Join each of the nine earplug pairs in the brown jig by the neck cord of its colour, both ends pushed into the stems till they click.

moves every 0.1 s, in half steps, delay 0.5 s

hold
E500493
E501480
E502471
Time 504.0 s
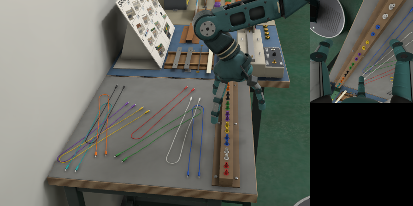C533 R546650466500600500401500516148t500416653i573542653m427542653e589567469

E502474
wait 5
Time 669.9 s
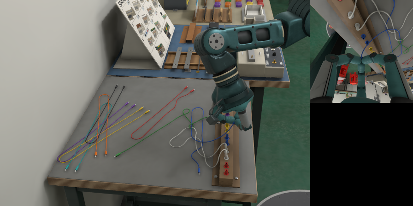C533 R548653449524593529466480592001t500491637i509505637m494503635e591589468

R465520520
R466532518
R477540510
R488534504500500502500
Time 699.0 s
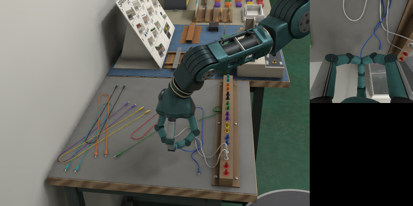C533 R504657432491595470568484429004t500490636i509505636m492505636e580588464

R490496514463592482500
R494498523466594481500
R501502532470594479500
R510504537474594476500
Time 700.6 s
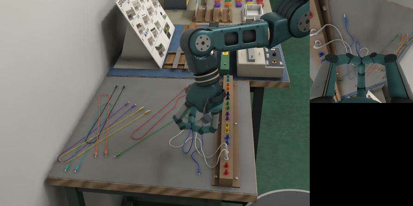C533 R518654448474595516426469560003t500490636i509505636m492505636e583589470

R508520501503506495500
hold
R500502500
hold
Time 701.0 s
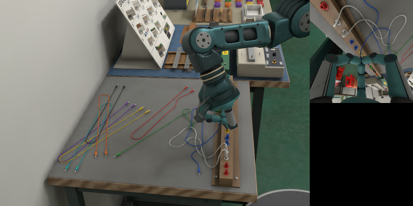C533 R540654452521594528464480591003t500490636i509505636m492505636e585590471

R500504502
R498518500t500504498i493495494m506497496
R498534500
R500532500
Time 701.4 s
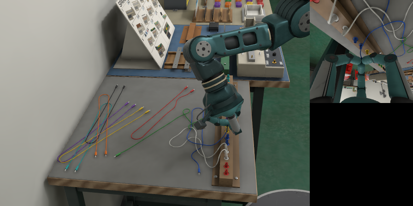C533 R544657453529591529471479593003t500490636i509505636m492505636e585590471

R500524500498500500500
R500516500
R500512500
R502516500
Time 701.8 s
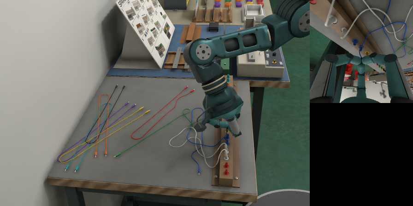C533 R544660453529591529471479593003t500490636i509505636m492505636e584590470

R500518500t500504498i494496496
R498520498
R496520499
R493518497
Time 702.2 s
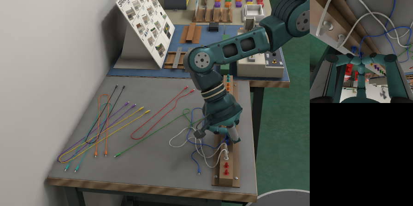C533 R544665453529591529471480594003t500491635i509505635m492505636e583589470

R489518494
R487516492
R484516490
hold
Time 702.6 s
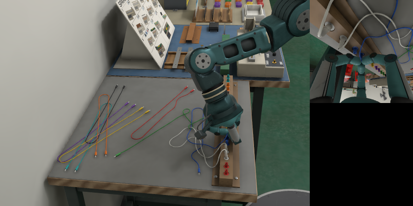C533 R544665452528592528471480594003t500491634i509505634m492505635e582589470

hold
R489514494
R494510499
R496504501
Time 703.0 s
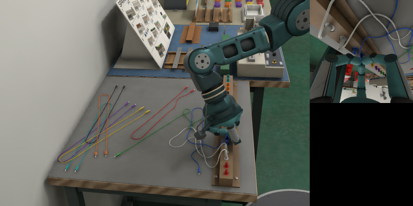C533 R544665452529592528471480594003t500491634i509505634m492505635e581589469

R499498504
R501488504
R502476502
R502466502
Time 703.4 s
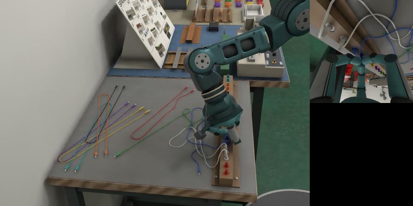C533 R544665452528592528471481594003t500491634i509505635m492505635e581589470

R502466502
R500480500
hold
hold
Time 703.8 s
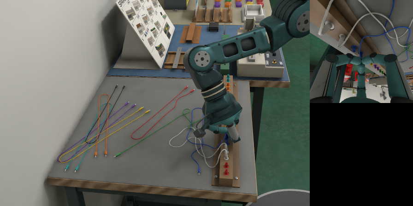C533 R543664452528592528471480594002t500491635i509505636m492504636e583590470

hold
R500518500
R502534502502500500500
R502532502
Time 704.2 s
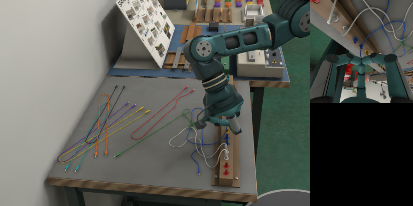C533 R544658453528592528471480594002t500491635i509505636m492504636e585590471

R502522500
R502516500
R500512500
R500512500
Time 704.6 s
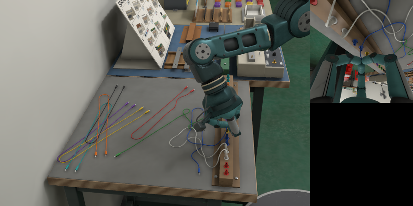C533 R544660453529591529471480594002t500491635i509505636m492504636e584590471

R502514500
R500516500
R498516498
R495514497
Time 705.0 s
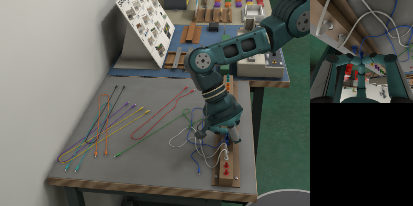C533 R544665453529591529471479593002t500491635i509505635m492504636e583589470

R493508495
R491506493
R488506490
R486506488
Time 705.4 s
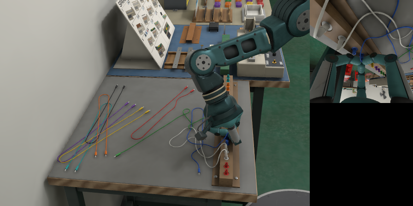C533 R544666453528591529471479593002t500491634i509505634m493504635e582589470

R486504488
R486504488
hold
R488504490
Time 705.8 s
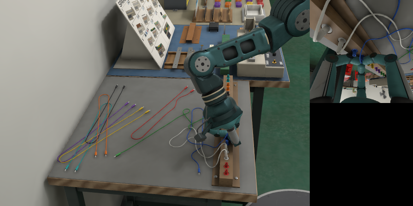C533 R544667452529591529471479593002t500491635i509505634m493504635e581589469

hold
Rt500505497i492495495m509495494
R493500493t500510493i486492489m515492488
R498496498t500514489i482489483m519489482
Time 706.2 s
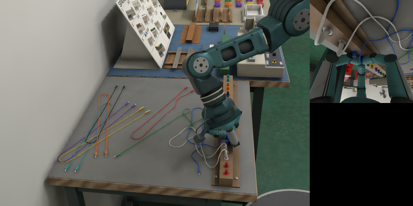C533 R543667452529591530471479593003t500491635i508505635m491505636e580588469

R500492502
R505486505i481489483m517490484
R503478504
R503472504498502502500t500510492i485491487m513492488
R502470502494512513500t500509494i486492489m512493490
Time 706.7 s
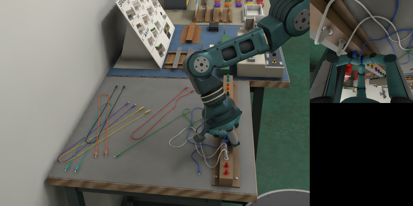C533 R543667452529591529471479593001t500491635i508505635m493504635e580589469

R502474500488522528500
R502484498483530541500t500510493i485491488m513493489
R503494495478536548500t500511491i484490486m515492487
R504500497472538549500t500513490i482489484m516491485
